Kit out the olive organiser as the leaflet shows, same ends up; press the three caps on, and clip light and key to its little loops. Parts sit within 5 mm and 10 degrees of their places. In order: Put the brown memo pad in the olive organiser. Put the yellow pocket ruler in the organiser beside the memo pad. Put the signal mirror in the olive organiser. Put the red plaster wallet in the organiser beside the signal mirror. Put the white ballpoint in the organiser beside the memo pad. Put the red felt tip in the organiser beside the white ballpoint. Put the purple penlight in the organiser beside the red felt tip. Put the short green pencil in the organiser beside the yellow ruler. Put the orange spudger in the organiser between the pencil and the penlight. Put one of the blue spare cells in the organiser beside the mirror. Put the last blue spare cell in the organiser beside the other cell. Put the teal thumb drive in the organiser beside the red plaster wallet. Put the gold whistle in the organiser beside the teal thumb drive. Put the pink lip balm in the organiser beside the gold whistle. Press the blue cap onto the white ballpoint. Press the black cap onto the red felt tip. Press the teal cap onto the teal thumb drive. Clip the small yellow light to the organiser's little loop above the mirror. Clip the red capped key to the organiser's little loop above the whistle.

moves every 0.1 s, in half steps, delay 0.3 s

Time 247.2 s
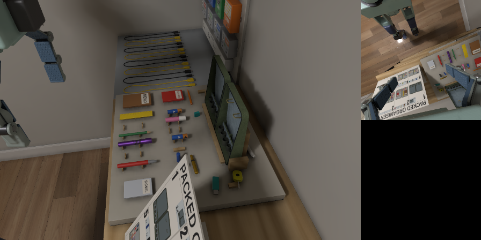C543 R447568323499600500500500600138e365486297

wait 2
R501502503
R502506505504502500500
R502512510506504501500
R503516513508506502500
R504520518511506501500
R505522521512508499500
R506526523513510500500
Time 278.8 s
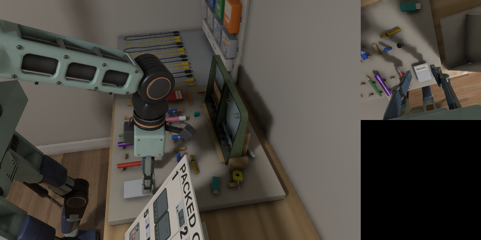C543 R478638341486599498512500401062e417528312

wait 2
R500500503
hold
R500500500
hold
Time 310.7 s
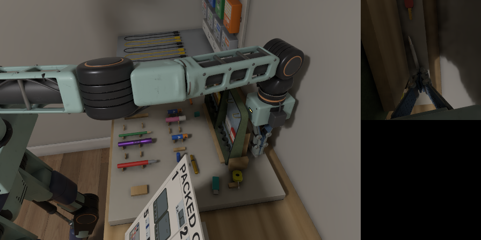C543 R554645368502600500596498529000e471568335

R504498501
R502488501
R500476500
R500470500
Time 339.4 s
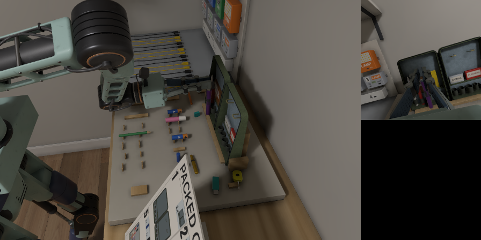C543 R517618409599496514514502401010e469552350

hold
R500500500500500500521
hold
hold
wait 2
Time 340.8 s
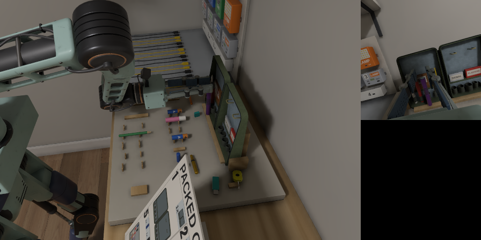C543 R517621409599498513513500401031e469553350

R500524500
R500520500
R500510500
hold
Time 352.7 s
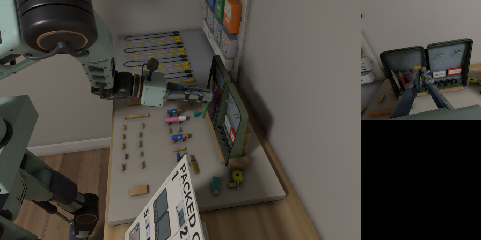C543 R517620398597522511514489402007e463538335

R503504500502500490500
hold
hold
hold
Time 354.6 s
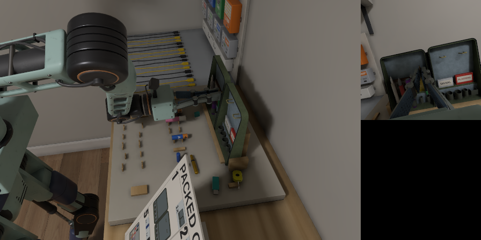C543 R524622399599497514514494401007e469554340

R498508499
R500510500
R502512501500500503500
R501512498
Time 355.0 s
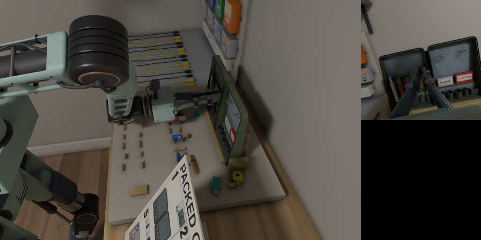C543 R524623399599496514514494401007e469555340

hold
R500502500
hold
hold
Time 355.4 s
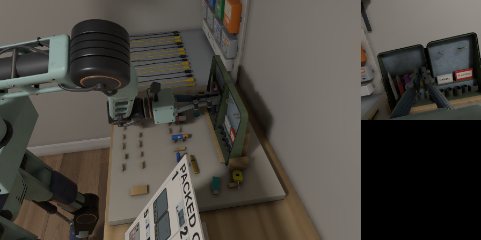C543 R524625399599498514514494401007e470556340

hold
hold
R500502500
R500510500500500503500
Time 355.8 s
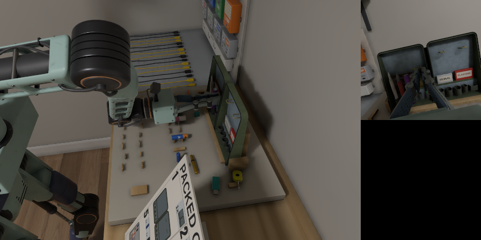C543 R524626399599498514514494401007e470556340

R500516500499500504500
R500512500
R500506500499500502510
R500502500500500500506
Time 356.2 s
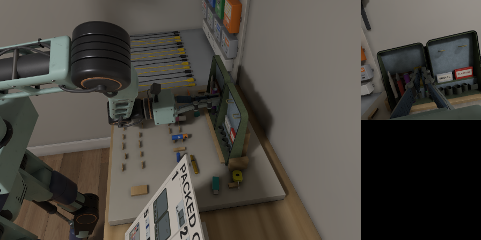C543 R524627399599499514514495401007e470557340

R499500502
hold
hold
hold
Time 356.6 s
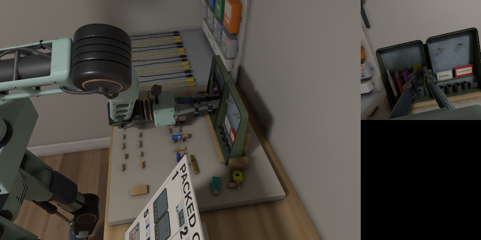C543 R524628399599499514514494401013e470558340

hold
hold
hold
R482500497
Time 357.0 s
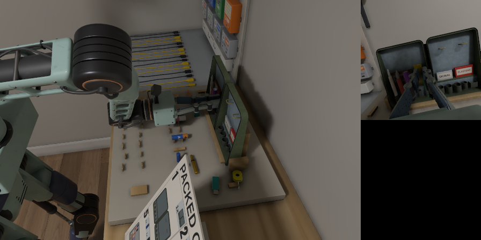C543 R524628399599499514514494401013e470558340

R462502498499500502500
R454508514490502510500
R455512532483504520500e499480529
R459516552477506530500e497470539
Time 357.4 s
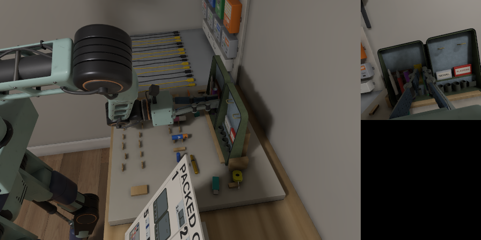C543 R521628399599499514514494401013e470558340

R464518562471504538503e492462539
R472516561469494541500
R482510553470480543503
R487508542470474543500
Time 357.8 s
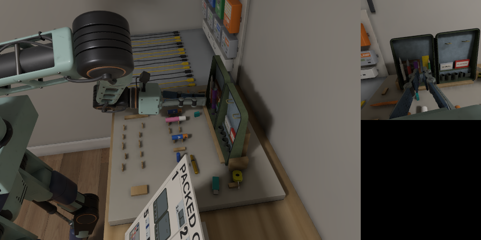C543 R512631407598518510513483402013e470555346

R492508536470472543500
R495506535470470543500
R497504529469470541500
R495504528470470540503
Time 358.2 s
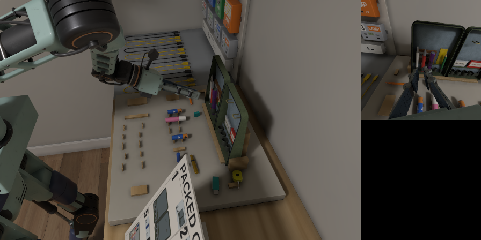C543 R508634418585550514534467412016e465541347

R498504528471470538500
R497504525471472534500e489484519
R498504523473472532500e503506517
R498506520473470532500e516524516
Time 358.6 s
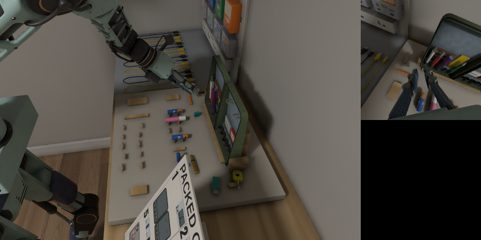C543 R507635425560579515565463434019e456524348

R498506520470468533500
R498508520470464533500
R497508522470460533500
R495508521473456532500
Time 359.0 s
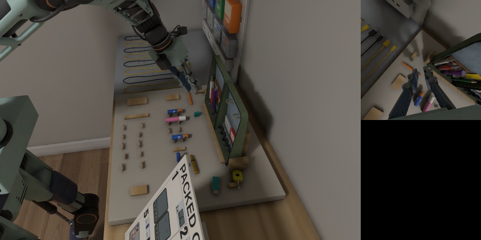C543 R507635430540591509583468454019e458526350

R495510521475456529500
R499510519484458523500
R499512516493460520500
R499512512501472516500
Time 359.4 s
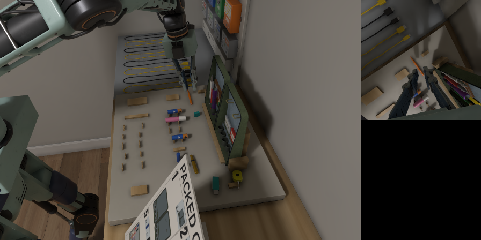C543 R507637434515599496598484487019e464538359

R499512509505486511500
R500508507505494506500
R500504503
R500502500
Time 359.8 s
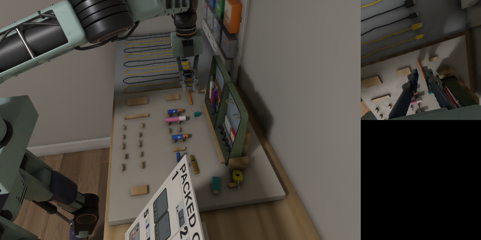C543 R506639438502600494599498512019e466547366

hold
hold
R502512501503500500500
R500522503
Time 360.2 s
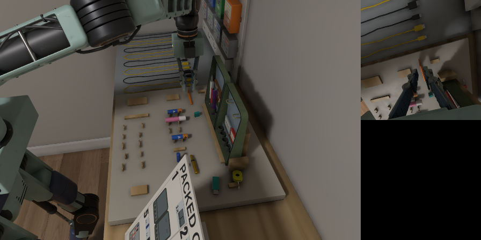C543 R506640439501600496599500514019e467549365

R500524503501500498500
R500522503
R499522502
R500520500
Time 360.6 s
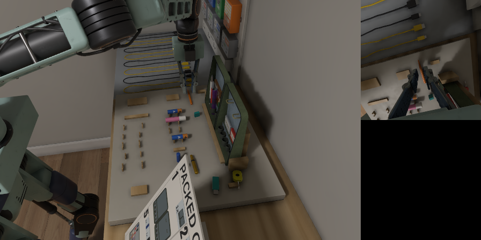C543 R506643439501600497599499513019e467550365

R500512500
hold
hold
R500506500500500500481
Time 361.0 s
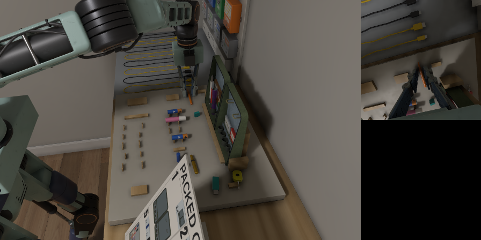C543 R506647439502600498599499514019e468552365

hold
hold
hold
hold
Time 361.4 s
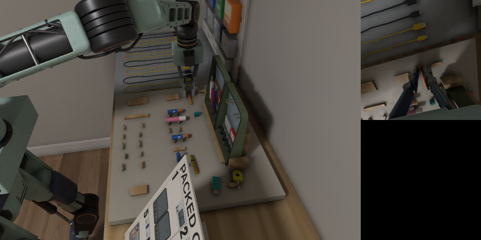C543 R506647439501600498599499514007e468553365

hold
hold
hold
R504488498501506498500
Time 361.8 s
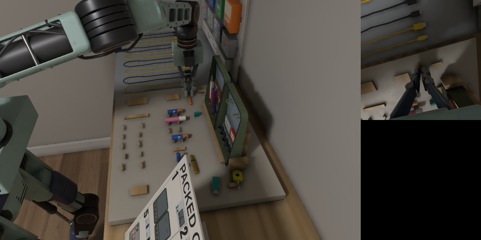C543 R506647439501600498599499514007e468553365

R505472493503514495500
R504460481511526491500
R503458468519538484500
R504460459523542477500e479430412
R504464459527542472500
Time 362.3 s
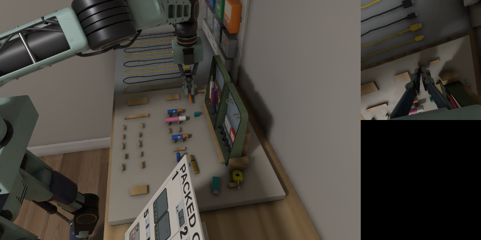C543 R507642437505600501600495503007e467547360

R505470462528540471500
R506476463529536472500
R506480467527530472500e457438467
R505486472526526474500e464456478
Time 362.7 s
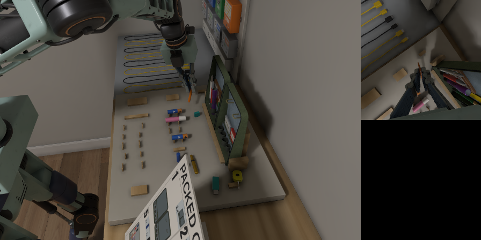C543 R508635429525596514594479473007e463535347

R506490475524524476500e478476480
R506490475524524476500e494502467
R507490473527526472500e514534452
R508490474531526466500
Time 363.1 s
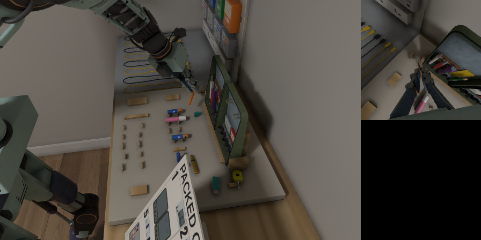C543 R509631422550583526578469446007e453520337

R511490474535528464500
R512490472536528462500
R513490470536528462500
R515492469538528463500
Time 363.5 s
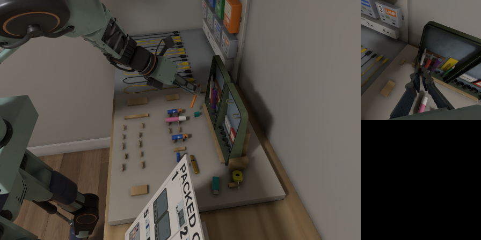C543 R509630416569565530562467429007e455527329

R517496465540524464500
R521496463541520463500
R522496464539512466500
R525496468535506471500
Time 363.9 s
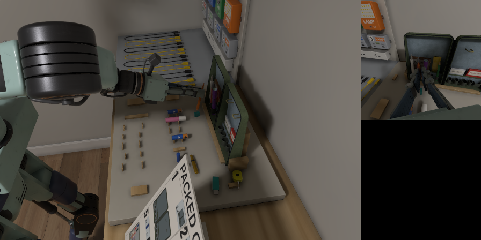C543 R512627410589536528538477410007e463548322

R522498479526502477500
R517500490516502484500
R511500498507502490500
R506502499
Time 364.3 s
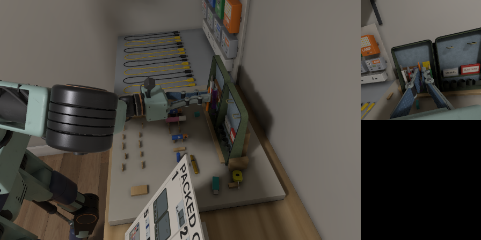C543 R517626403596507527528496404007e466567317

hold
R500500500500500500500
hold
R500500500
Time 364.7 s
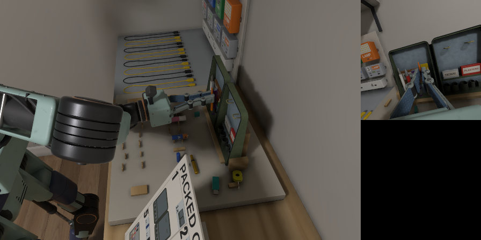C543 R519626402596499527527499404007e466573317

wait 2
R509502501
R517504504
R520504507
R518504505
R510504502
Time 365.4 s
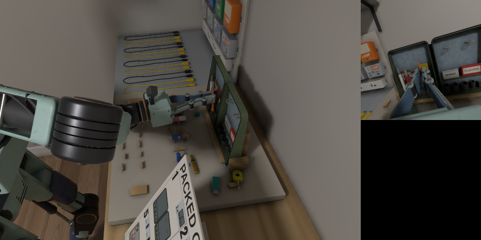C543 R520627403596499527527499404007e466573317

R504506501
R501508498501500498500
R498508499
R500508500
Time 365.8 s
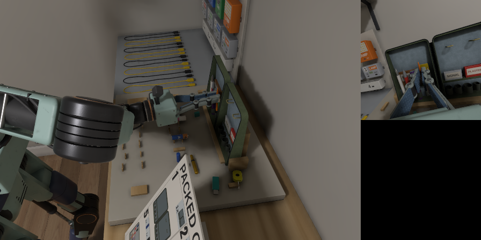C543 R523627404596499527527499404007e466573317

R500508500
R500510500499500502500
R500512500498500503500
hold
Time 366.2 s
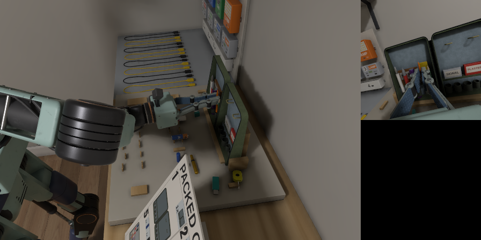C543 R523629403596498527527500404007e466575318

hold
hold
hold
hold
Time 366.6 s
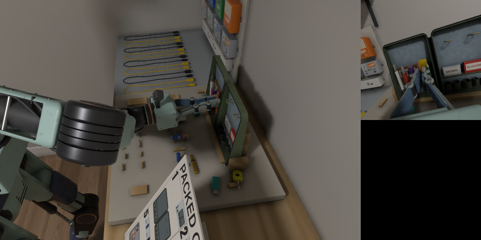C543 R523631403596500527527499404007e466576318

hold
R500502500
R502510501
R502518501500500503500
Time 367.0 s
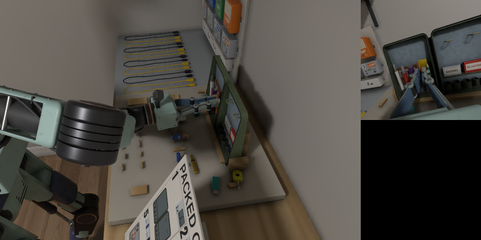C543 R523631403596500527527499404007e466576318

R500522500499500504500
R500520500
R500512500500500503500
R500504500502500501510
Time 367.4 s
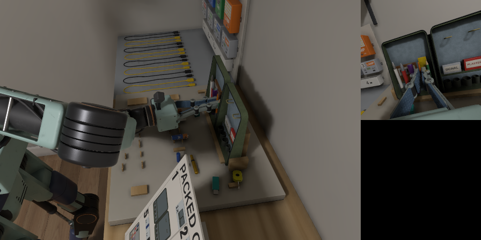C543 R523634403596501527527499404007e467577318

R500500500500500500506
hold
hold
hold
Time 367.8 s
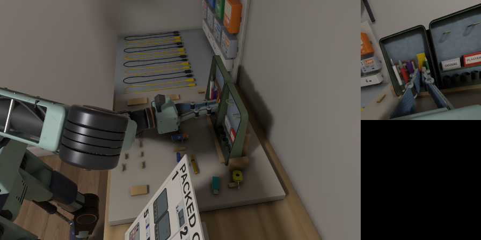C543 R523636403596502527527500404011e467578318

hold
hold
hold
hold
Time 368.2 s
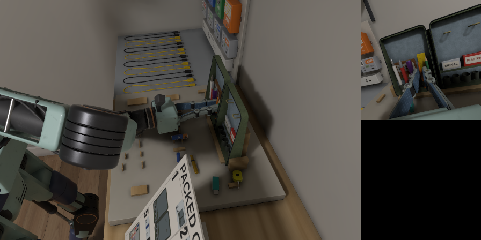C543 R523636403596502527527500404013e467578318

hold
R482500495
R464500489500500503500
R466500493496500517500
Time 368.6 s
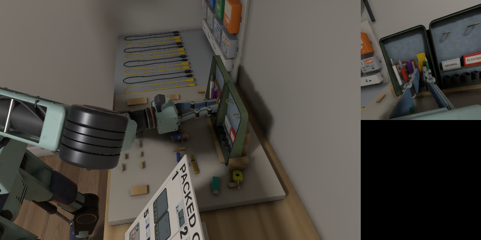C543 R523636403596502527527500404013e467578318

R478500500490500532500
R486502510488500545500e492418487
R487504515488500552503e490404498
R487502515485498556500e483398500
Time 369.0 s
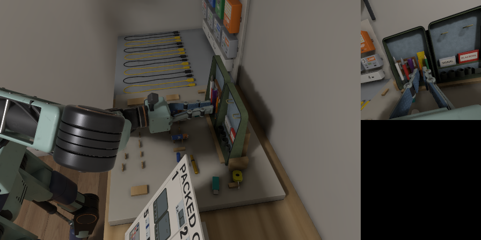C543 R517636402596511526527500404013e466577316

R485502514484498557505
R484500513484500557500
R482502515487500554500
R484500513488500552500
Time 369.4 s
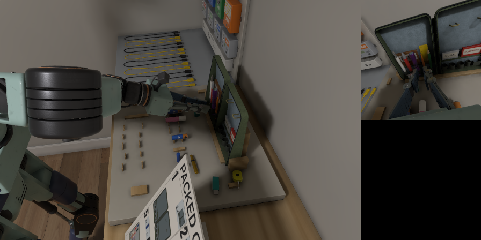C543 R514636405581554523527500404018e462552315

R482498512488502552505
R478496514488504552500e498470535
R470498515488506555500e511504532
R455502519489510554500e521520539
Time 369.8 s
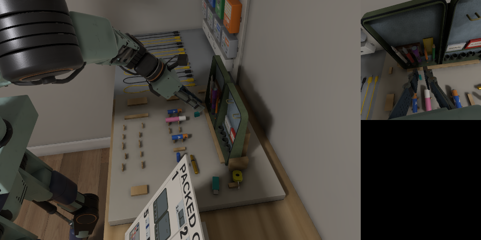C543 R511636408558580517527501404020e459538320

R444504524489514546500e523524543
R453508518490514535500
R471510509491510523503
R489510502496504512500
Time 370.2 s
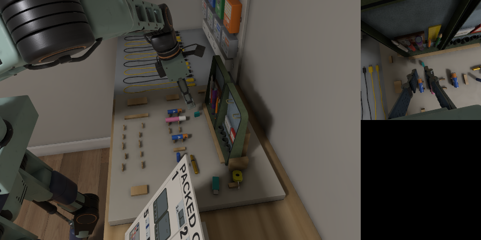C543 R502636413520598506519502402023e462537331

R496506499
R500502497
hold
hold
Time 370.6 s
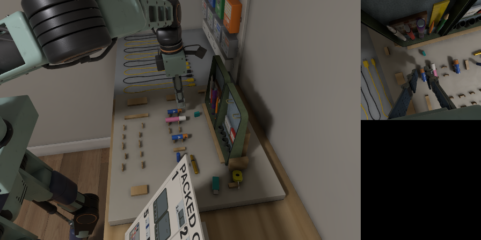C543 R499637414509600502515501401023e464540335

hold
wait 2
R500516500497498500500
R501530498
R501534498
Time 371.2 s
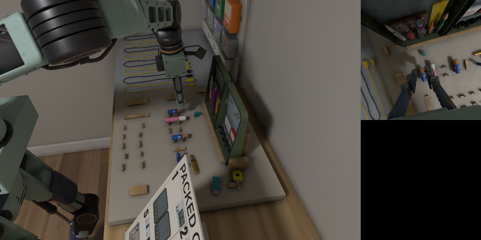C543 R498637414509600502515501401026e464540334

R500528500
R500518500
R500506500
hold
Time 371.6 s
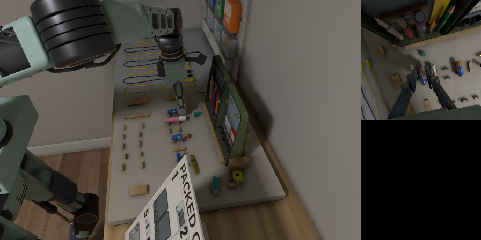C543 R499644414509600501515499401026e465543336

R500498500500500500483
R500500500
hold
hold
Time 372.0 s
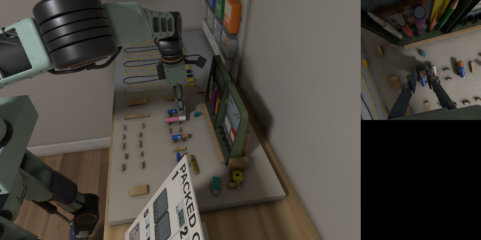C543 R499644414509600501515499401026e465543336

hold
R500500500500500500496
R500500500500500500504
hold
hold
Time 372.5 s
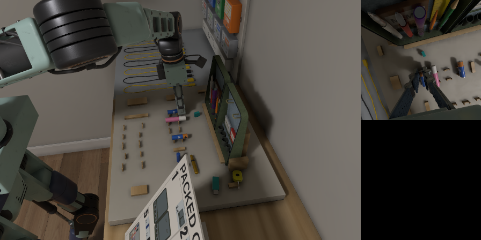C543 R499644414509600501515499401013e465543336

R500484500
R496466495
R482460477e485476472
R468464455500498500500
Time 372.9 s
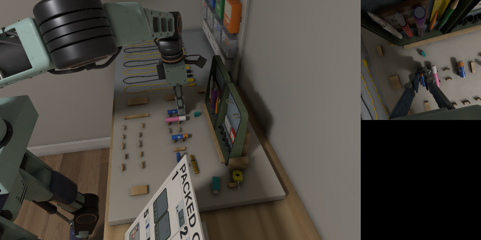C543 R499644414509600501515499401013e465543336

R458476434
R455488425500500500500
R461506426499502502500
R469518439e478498451
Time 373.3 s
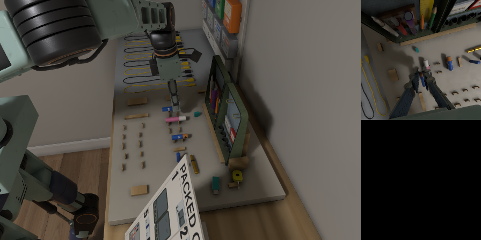C543 R494636407510599501516500401013e462538330

R479524461498502503500
R488522479
R496514492499500502500
R500506497
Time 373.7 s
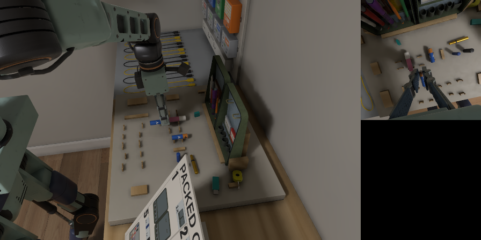C543 R486638392509600501515499401013e454533316

hold
hold
R500510500500502500500
R501520498502504501500
